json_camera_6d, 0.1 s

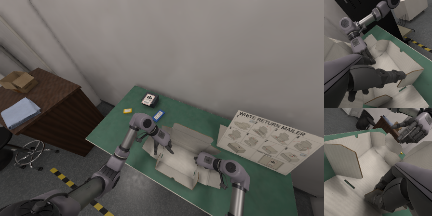R 234 347 686, 2 45 89, -91 -37 20, 0, tips 15 40 124, 21 52 126, 5 52 125, -12 43 56, -28 40 51. L -3 228 659, -2 58 82, -90 -36 23, 46, tips 73 -38 113, 28 -126 114, 5 -73 122, -11 -50 103, -27 -38 78. Base. Camera 1649, 0 -58 -81
{"right": {"position": [0.234, 0.347, 0.686], "rotation": [-0.423, 0.812, -0.401, -0.906, -0.372, 0.203], "gripper": 0.000, "thumb": [0.015, 0.040, 0.124], "index": [0.021, 0.052, 0.126], "middle": [0.005, 0.052, 0.125], "ring": [-0.012, 0.043, 0.056], "little": [-0.028, 0.040, 0.051]}, "left": {"position": [-0.003, 0.228, 0.659], "rotation": [-0.431, 0.733, -0.526, -0.902, -0.362, 0.234], "gripper": 0.046, "thumb": [0.073, -0.038, 0.113], "index": [0.028, -0.126, 0.114], "middle": [0.005, -0.073, 0.122], "ring": [-0.011, -0.050, 0.103], "little": [-0.027, -0.038, 0.078]}, "base": [0.000, 0.000, 0.000]}

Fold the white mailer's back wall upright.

{"right": {"position": [0.234, 0.350, 0.687], "rotation": [-0.425, 0.808, -0.407, -0.905, -0.372, 0.206], "gripper": 0.000, "thumb": [0.023, 0.066, 0.112], "index": [0.020, 0.035, 0.118], "middle": [0.005, 0.042, 0.120], "ring": [-0.012, 0.043, 0.056], "little": [-0.027, 0.039, 0.051]}, "left": {"position": [-0.003, 0.229, 0.659], "rotation": [-0.431, 0.733, -0.527, -0.902, -0.362, 0.234], "gripper": 0.030, "thumb": [0.056, -0.103, 0.075], "index": [0.030, -0.143, 0.097], "middle": [0.005, -0.152, 0.103], "ring": [-0.020, -0.144, 0.098], "little": [-0.044, -0.121, 0.085]}, "base": [0.000, 0.000, 0.000]}
